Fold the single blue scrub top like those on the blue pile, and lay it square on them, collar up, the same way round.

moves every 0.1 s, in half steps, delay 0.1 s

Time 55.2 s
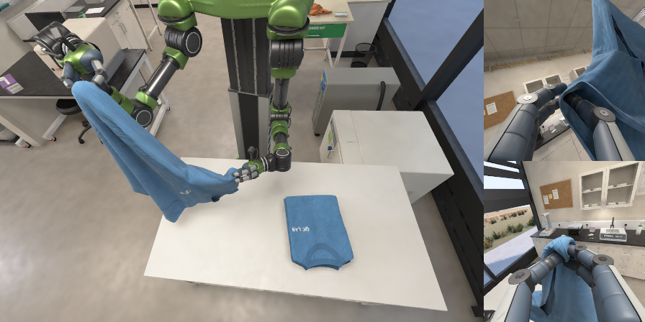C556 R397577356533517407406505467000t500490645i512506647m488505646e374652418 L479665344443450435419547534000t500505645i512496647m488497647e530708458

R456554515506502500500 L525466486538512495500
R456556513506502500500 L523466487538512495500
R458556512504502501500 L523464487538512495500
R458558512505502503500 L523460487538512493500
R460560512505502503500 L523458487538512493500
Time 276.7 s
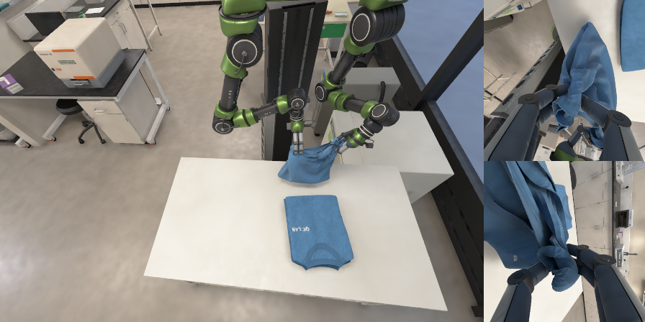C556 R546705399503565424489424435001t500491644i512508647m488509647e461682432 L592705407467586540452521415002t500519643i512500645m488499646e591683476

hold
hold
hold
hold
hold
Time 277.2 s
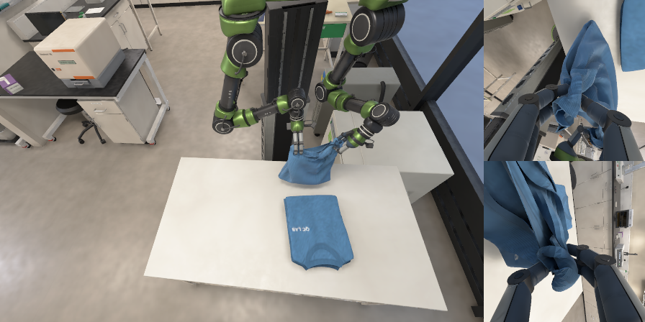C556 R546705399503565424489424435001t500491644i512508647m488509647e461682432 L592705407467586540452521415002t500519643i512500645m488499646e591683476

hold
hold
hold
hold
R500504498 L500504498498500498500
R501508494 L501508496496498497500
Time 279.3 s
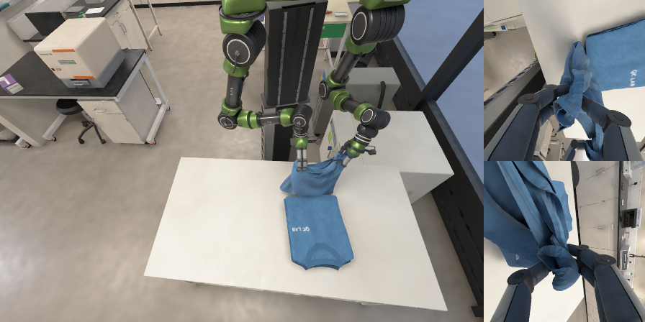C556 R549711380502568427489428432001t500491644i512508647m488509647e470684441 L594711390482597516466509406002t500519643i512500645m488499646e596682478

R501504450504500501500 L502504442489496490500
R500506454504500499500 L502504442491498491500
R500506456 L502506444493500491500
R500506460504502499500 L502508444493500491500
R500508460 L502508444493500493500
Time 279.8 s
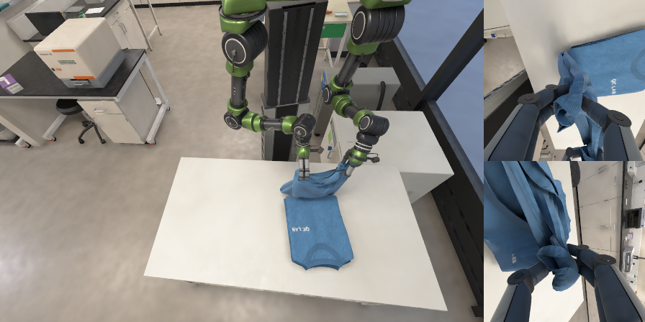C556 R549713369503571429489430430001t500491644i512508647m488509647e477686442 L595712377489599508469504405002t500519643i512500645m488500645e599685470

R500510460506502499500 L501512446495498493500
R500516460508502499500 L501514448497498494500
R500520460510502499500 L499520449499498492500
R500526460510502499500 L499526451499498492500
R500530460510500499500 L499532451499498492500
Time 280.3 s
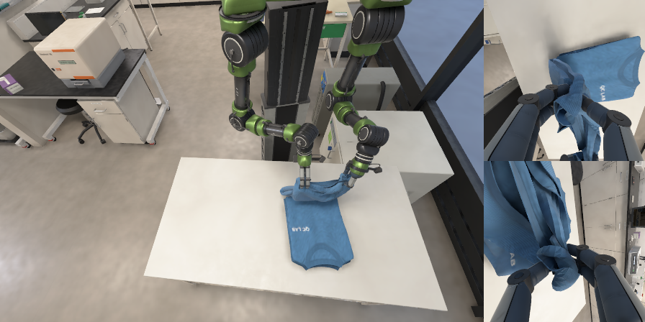C556 R549715361502574433487433427001t500491644i512508647m488509647e483687439 L595715365494600505470503405002t500519643i512500645m488500645e601687460

R500532460512500500500 L499534451499498494500
R499534462512500500500 L498534453499498494500
R499532462512502500500 L500534456501498496500
R497534461510502499500 L500534458
R497534461510500499500 L500534458
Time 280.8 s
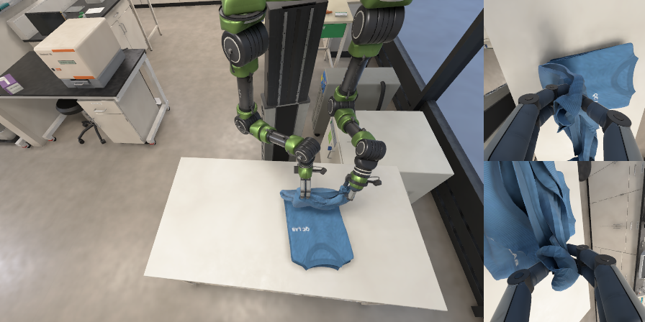C556 R549723352502579439486440421001t500491644i512508647m488509647e490688434 L595722354499600506471505404002t500519643i512500645m488500645e601688452

R497534461510500499500 L498534457500498498500
R499532464510500499500 L497534461502498498500
R498532467508500501500 L499532464
R498530469508500501500 L498530467
R500528474508500501500 L500528470
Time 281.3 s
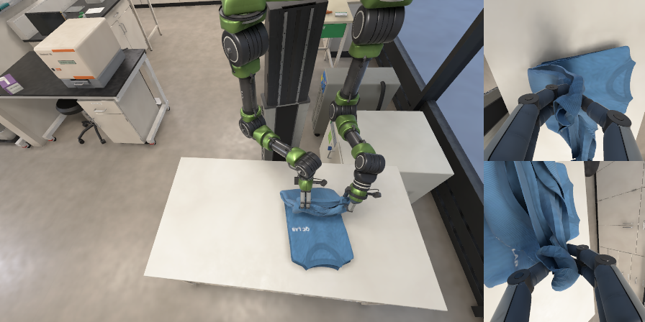C556 R549730343502584445486446417001t500491644i512508647m488509647e495688428 L595730345500600508472507404002t500519643i512500645m488500645e601688443

R500526474508500499500 L500526474500500500500
R499524478506500499500 L499524476
R499522480506500501500 L499524480502498500500
R499520482506500501500 L499520482
R499518482 L498518484
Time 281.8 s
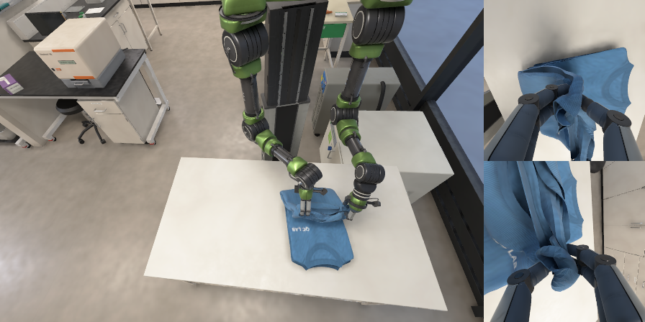C556 R549736338501587450486451414001t500491644i512508647m488509647e498687422 L595736339500600508472508404002t500519643i512500645m488500645e601687438

R498518486504500501500 L498516486
R499514490 L498514488
R499508494502500500500 L499508492
hold
hold
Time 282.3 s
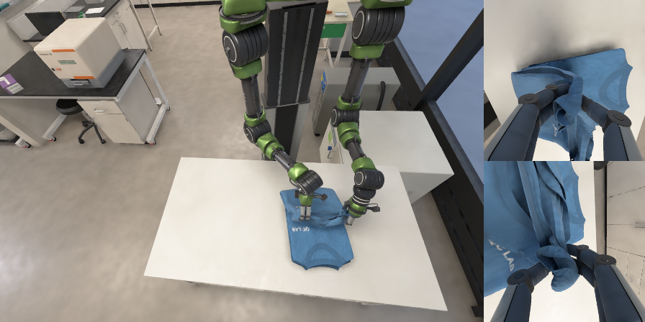C556 R549740334501588452486453413001t500491644i512508647m488509647e500686419 L595740336500600509473509404002t500519643i512500645m488500645e601687434

hold
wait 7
R500498502
R506496503 L504498501
R510496503500500498500 L508496499
R516494504 L515494496
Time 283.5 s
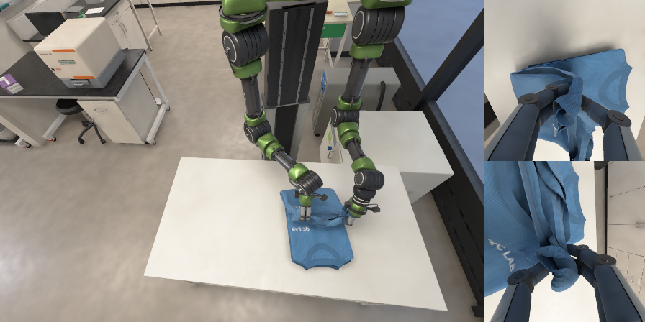C556 R549740334501588453486453413001t500491644i512508647m488509647e500686419 L596740336500600509473508404002t500519643i512500645m488500645e601687434

R520494503 L519492495
R524492501 L525492493
R526492500 L527492492
R527492498502500498500 L530492490
R527492496 L528492488
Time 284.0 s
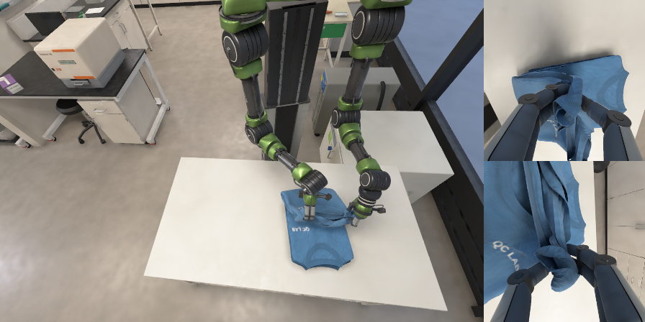C556 R554739334502588453486453413001t500491644i512508647m488509647e502686417 L600739334500600509473508404002t500519643i512500645m488500645e602687433

R525494493 L527494483
R524494489502498500500 L523494479
R520496487 L519496476
R516498484504500501500 L516496474
R510500483 L509500477
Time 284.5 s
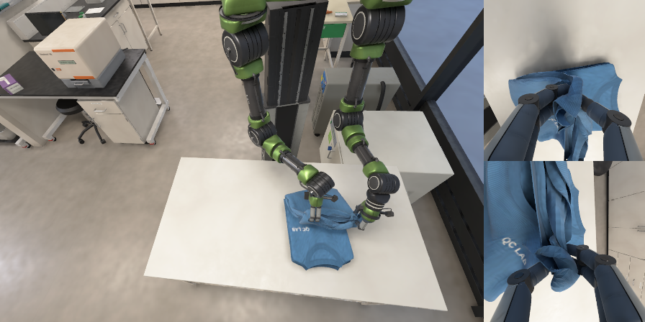C556 R559738332502589454486455412001t500491644i512508647m488509647e505685413 L605738330500600509473508404002t500519643i512500645m488500645e603686429

R504504482 L503502478
R499504482502500498500 L500504482
R498504484 L498504486
R497502490 L497502490
hold
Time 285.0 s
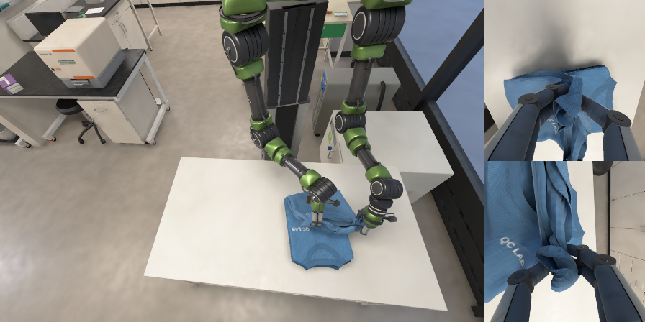C556 R560739328502590456486457411001t500491644i512508647m488509647e508684409 L606739325500600509473509404002t500519643i512500645m488500645e603685424

hold
hold
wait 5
R494500501 L495500503
R490502501 L492500503
R484502500 L485502504
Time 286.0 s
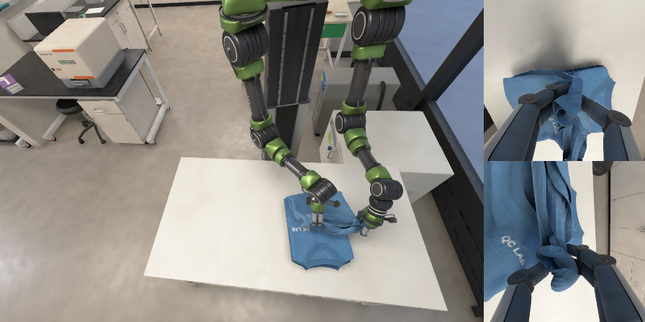C556 R560739328502590456486457411001t500491644i512508647m488509647e508683408 L606739325500600509473508404002t500519643i512500645m488500645e603685423

R482502498500500502500 L481502503500498500500
R478504497 L477504503
R476506497 L475504503
R471508494502500500500 L471506502
R467508491 L467508504500498500500
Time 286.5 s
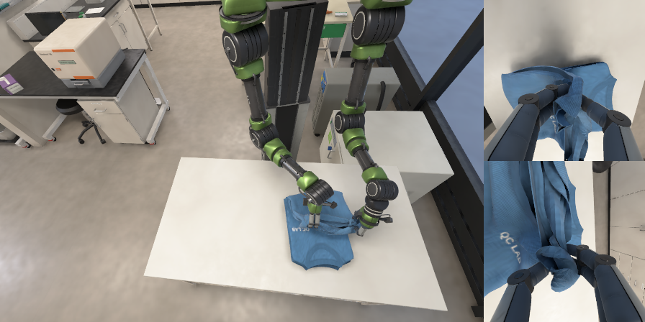C556 R556740327502590456486457411001t500491644i512508647m488509647e507684409 L603740325500600509473509404002t500519643i512500645m488500645e603685424

R469508490504500501500 L472510500
R475510488504500501500 L478510497500496500500
R484514486504500501500 L485512492
R490516482504500501500 L491516489502496500500
R495518481504500501500 L494520485
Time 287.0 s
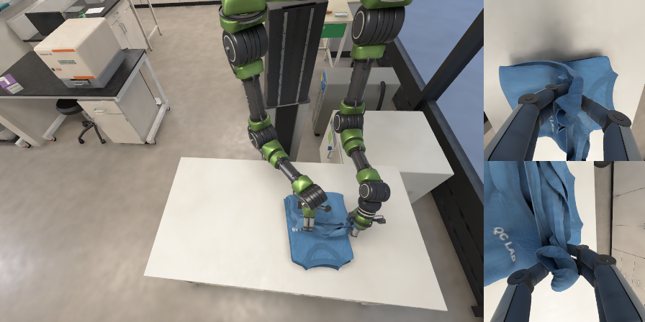C556 R551742324501591458486459410001t500491644i512508647m488509647e506683407 L597742324500600509475509404002t500519643i512500645m488500645e602685423

R497520479504500501500 L496522483504498501500
R497522481504500501500 L498522484
R499522482 L498522484
R500522486502500500500 L500520486
R502520488502500500500 L500518484502498500500
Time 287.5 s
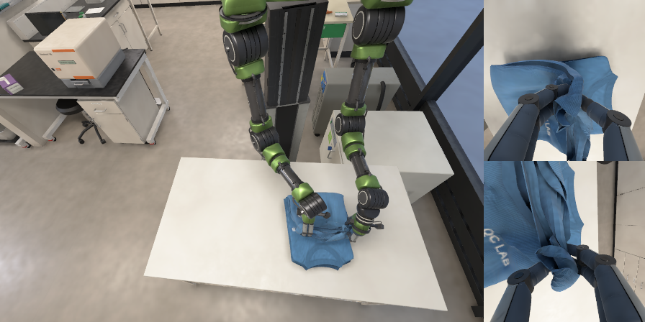C556 R550747320501592461486461409001t500491644i512508647m488509647e507682402 L597747321499599511476511404002t500519643i512500645m488500645e601683418

R504516488502500500500 L502516486
R503514490 L502514488
R501508494502500500500
R500502498 L500504498
L500500502
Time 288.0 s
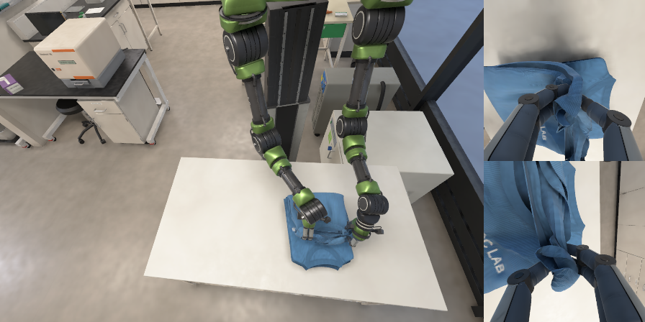C556 R551751317501593462487463408001t500491644i512508647m488509647e509680399 L597751318499599513477512404002t500519643i512500645m488500645e601682414

hold
hold
hold
hold
hold
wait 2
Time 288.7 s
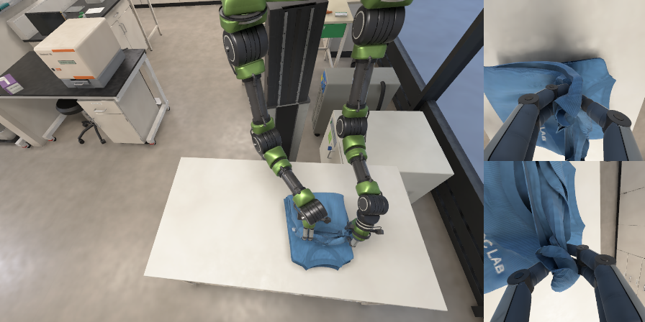C556 R551751317501593463486463408001t500491644i512508647m488509647e509680398 L597751318499599512477512403002t500519643i512500645m488500645e601682414

hold
hold
hold
hold
hold
hold
L500498502
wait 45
Re500510498 L500496502e501510496
Re500520498 Le500520498
R500498502e500534500 Le500532500
R500496502e500540500 Le500540500
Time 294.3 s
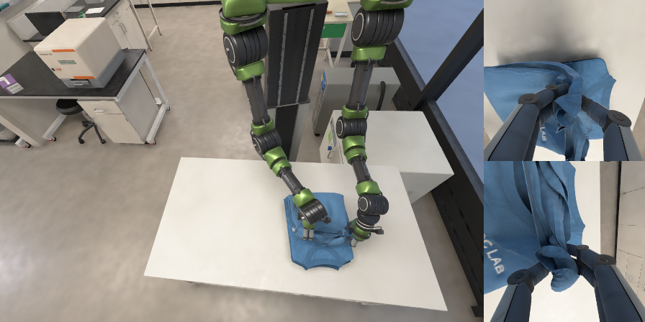C556 R551751317501593463486463408001t500491644i512508647m488509646e509681398 L597751318499599512477512403002t500519643i512500645m488500645e601683414

Re500546500 Le500544498
Re500548498 Le500548498
Re500548498 Le501548496
Re501546496 Le499544494
Re501540496 Le499540494
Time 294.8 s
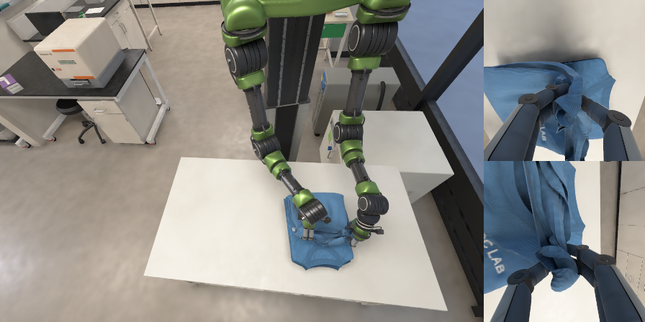C556 R551751317501593463486463408001t500491644i512508647m488509646e509691399 L597751318499599512477512403002t500519643i512500645m488500645e601692415

R498500502e501532496 L500500502e499532494
Re501522496 Le499522494
hold
hold
hold
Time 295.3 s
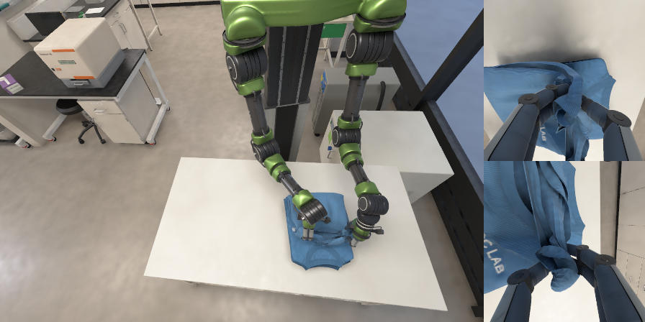C556 R551751317501593463486463408001t500491644i512508647m488509646e509697399 L597751318499599512477512403002t500519643i512500645m488500645e601699414

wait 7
R500502498 L498502500
R499508494502500498500 L499508496502500498500
R499512490 L497512492
R498518488504500499500 L497516490
R498520486 L496520487504498501500
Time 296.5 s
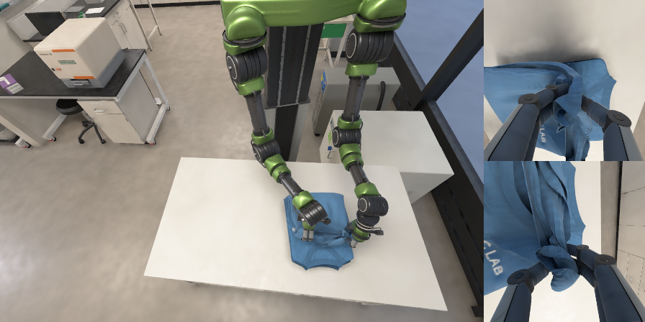C556 R551752316501593463486464408001t500491644i512508647m488509646e509697398 L597752317500599513477513404002t500519643i512500645m488500645e601699413

R498524484504500501500 L498524486
R499526482504500501500 L498526486504498501500
R499526482504500499500 L498526486504500499500
R499528482506500499500 L498526484504498499500
R499526482508498499500 L496528483504498499500
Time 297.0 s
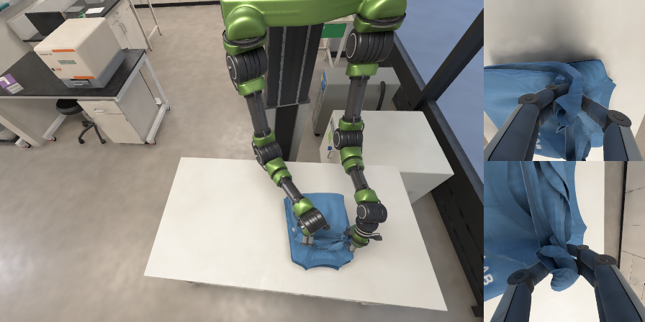C556 R550757312501594466486467407001t500491644i512508647m488509646e510695393 L597757314499599516477516404002t500519643i512500645m488499645e601697409

R499528482512498502500 L498528484504498501500
R499526482512498502500 L498528484506498501500
R500526484514498502500 L498526486506498501500
R500522488512498500500 L500522488
R499518490510498499500 L499518490504498499500
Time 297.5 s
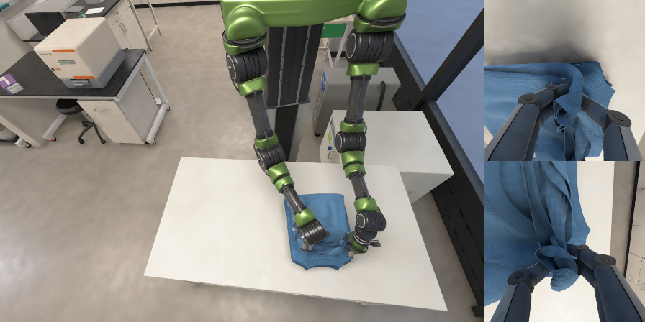C556 R550764308501596474487474404001t500491644i512508647m488509646e513689384 L596764310499598520479520404002t500519643i512500645m488499645e601693402

R497514494508498499500 L499514494
R499508496504500501500 L499508496
hold
hold
hold
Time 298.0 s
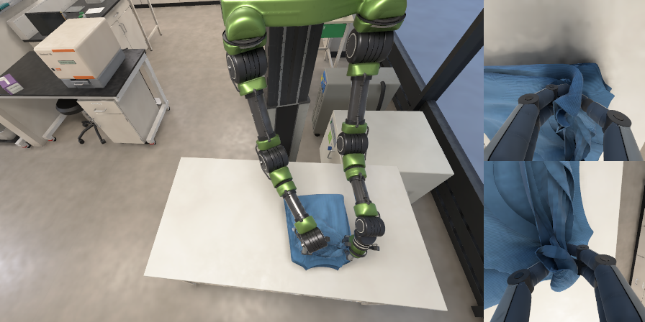C556 R550767306501598479488479403001t500491644i512508647m488509646e515684378 L596767308500597522479522405002t500519643i512500645m488499645e601691398

hold
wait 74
R498498500t500527484i500477487m500478488 L500500498t500475488i500518489m500519488
R499498496t500513493i500491494m500491495 L499500494t500487494i500503496m500504495
R497498492t500490500i500512499m500511499 L499500490498500500500t500505501i500479502m500480501
R499500490t500477501i500523500m500523500 L500498488t500516503i500470502m500471502
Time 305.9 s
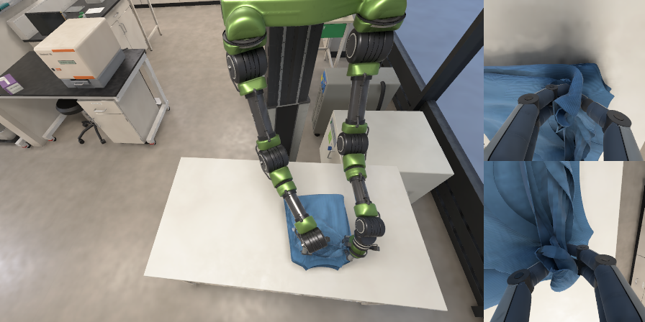C556 R550767306501598479488479403001t500491644i512509647m488509646e515684377 L596767308500597522479522405002t500518643i512499645m488499645e601691397

R500498488498500500500t500474502i500524500m500524500 L500498488496500501500t500520503i500470501m500470501
R500498488i500516500m500516500 L502498486t500514501i500480500m500480500
R498498486t500493500i500506500m500506500 L502498486496500501500t500505500i500491500m500491500
R498496484498500502500t500497500 L502498484496500499500
R499496480496500501500t500499500 L501496480494500499500t500499500
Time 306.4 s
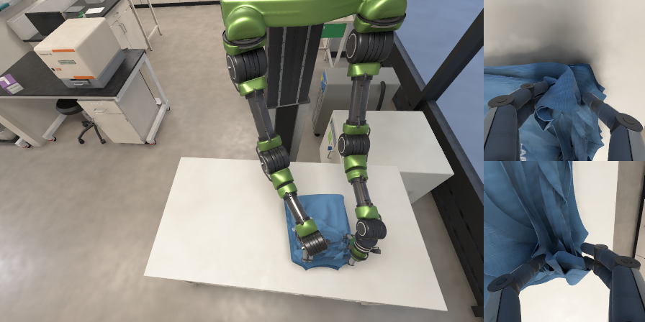C556 R550767303501598479488479403050t500466645i512533646m488533646e516682374 L597767304499598521479520404053t500536645i512466646m488466646e601689395

R501494480494500501500t500504500i500497500m500497500 L501494478494500499500
R501490478494500499500t500509499i500494499m500494499 L499490476494500499500
R501486478494500499500t500512498i500492499m500492499 L499488478494500499500
R499482480492500499500 L499482478494500499500
R500478482492500499500t500504500i500496500m500496500 L500478482494500501500
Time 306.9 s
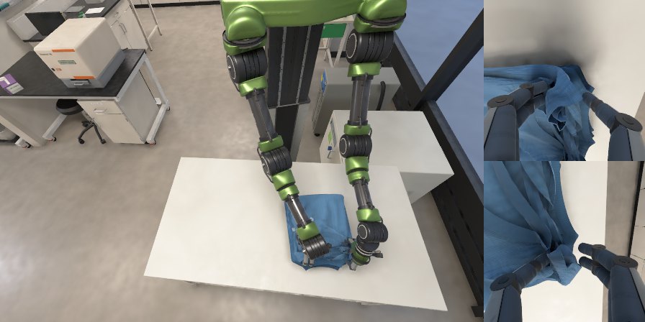C556 R550766298501597475488476404038t500473644i512528646m488528646e517678371 L597766299500599517479516404053t500536645i512466646m488465647e601687392

R500476484492500499500 L500476484494500501500
R500472486492500501500t500490502i500508501m500507501 L502472486494500501500
R499470490492500501500i500508501m500508501 L502470488494500499500
R499470494492500501500 L501468492494500499500
R500472498492500499500 L498470498492500499500
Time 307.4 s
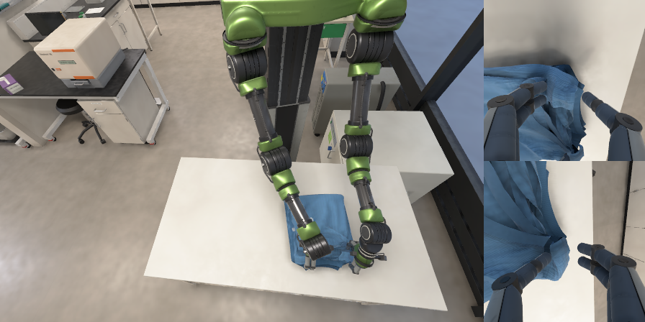C556 R551761294501595470488470405043t500470645i512530646m488529646e517679372 L597761295499599513479512403053t500536645i512466646m488465647e601686391

R500470502492500499500 L498470502492500499500
R499470504492500499500 L499470504492500499500
R499470506492500499500 L499468504494500499500
R499470504492500499500 L499472506494500499500
R499472504492500501500 L499472504494500501500
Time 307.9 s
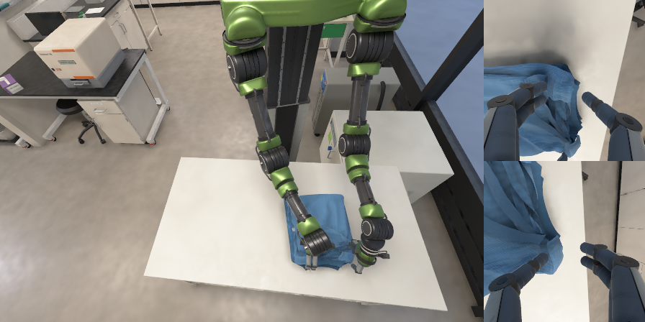C556 R551755293501593465488465407048t500467645i512532647m488532646e515683376 L597755295500600507479507402053t500536645i512466646m488465647e601689394

R497474504492500501500 L499474504494500501500
R497476506492500501500 L499476504494500501500
R497478506 L499478506494500499500
R499478506494500499500 L499478506
R499482506 L499480506496500499500
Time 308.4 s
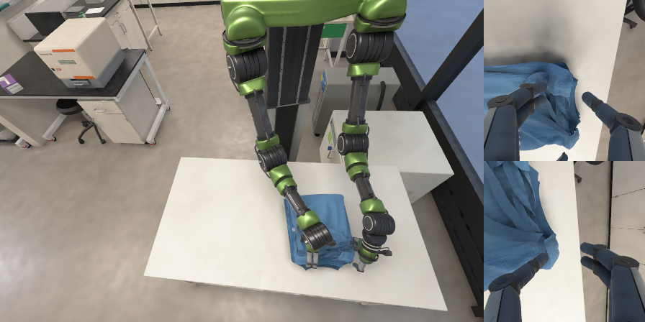C556 R551750294501591459488460409048t500467645i512532647m488532646e514687380 L597750295499600503479503402053t500536645i512466646m488465647e601691398

R499484506496500499500 L499482506
R499484506496500499500 L499484506496500499500
R499486506 L499486506
hold
hold
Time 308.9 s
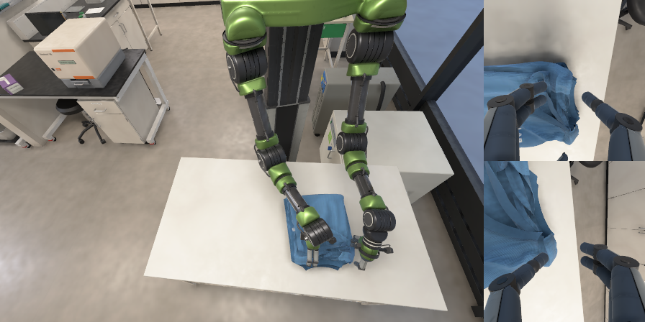C556 R551746294502590457488457410048t500467645i512532647m488532646e513688383 L597747296500600500479500402053t500536645i512466646m488465647e601692400

hold
hold
L499504508502500500500t500495500i500505500m500505500
R500498502 L498508514504500501500
L499514524508500501500t500495500i500505500m500505500
L498518528510500501500
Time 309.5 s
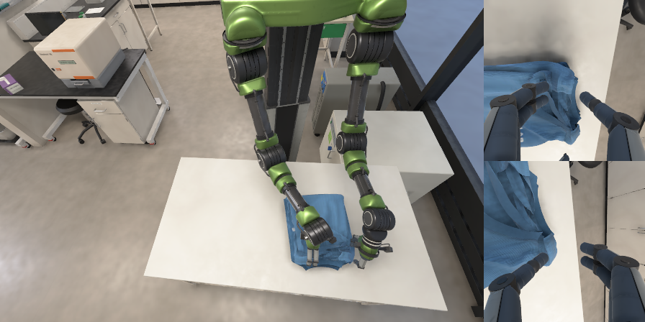C556 R551746294502590457488457410048t500467645i512532647m488532646e513688383 L597747297500600502479502402045t500532645i512470647m488469647e601693400

L498522532510498499500t500489497i500509498m500509498
L497524534510498499500t500496499i500503499m500503499
L497524534510500499500t500501500i500499500m500500501
L498522532510500501500t500504502i500497501m500497501
L498518528510500501500t500503501
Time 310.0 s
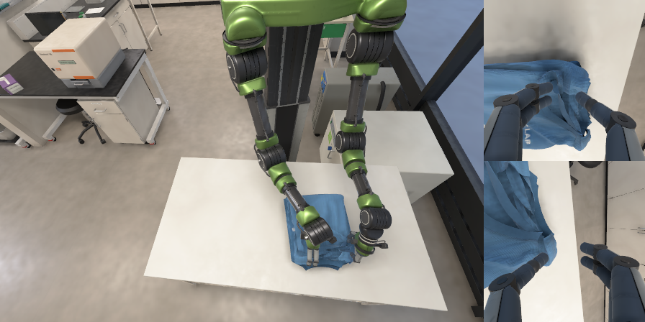C556 R551746294502590457488457410048t500467645i512532647m488532646e513688383 L597752303500600509480509402036t500527644i512474646m488473647e601694403

L499516524508500501500
hold
L499504510
hold
hold
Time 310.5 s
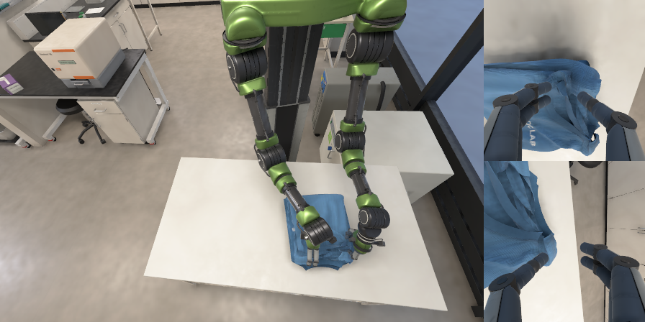C556 R551746294502590457488457410048t500467645i512532647m488532646e513688383 L596755307499599513480513403039t500529645i512473646m488472647e601694404

hold
L499504506
L501508510
L500516516498500500500
L500520518496500499500
L500524518
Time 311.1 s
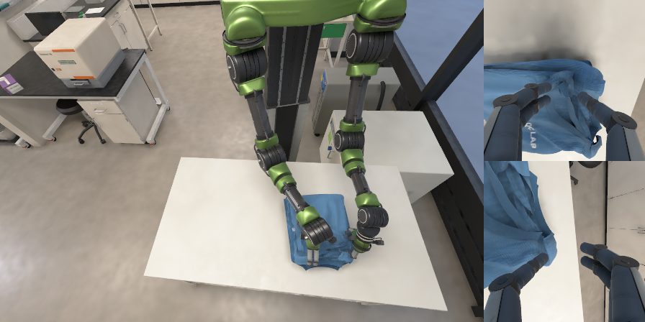C556 R551746294502590457488457410048t500467645i512532647m488532646e513688383 L596757309499599513480512403039t500529645i512473646m488472647e601695405

L500524514496500497500
L501526508496500499500
L499526506496500499500
L499526504496500499500
L499522504
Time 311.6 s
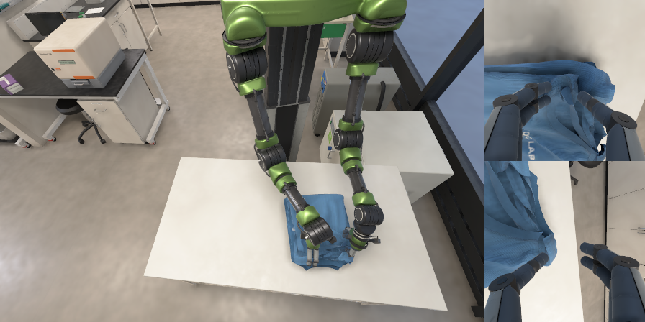C556 R551746294502590457488457410048t500467645i512532647m488532646e513688383 L597762311500599510480510403039t500529645i512473646m488472647e601697408

hold
hold
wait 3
Lt500495500i500504500m500505500
hold
Li500504500m500505500
